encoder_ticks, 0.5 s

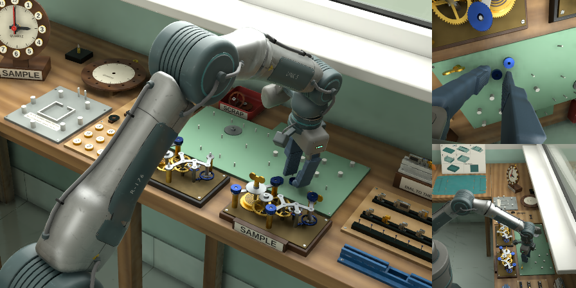R joints 25 40 81 10 56 14, 635 -239 18, 11 11 -99, 69 71 16, 27. Torso joints 25. Base. Camera -617 -439 934, 79 24 -56, 32 -95 5
2330,2499,2968,2163,2690,2211,27,25,0,0,2048

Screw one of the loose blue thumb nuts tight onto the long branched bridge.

2328,2507,2976,2165,2674,2208,27,25,0,0,2048
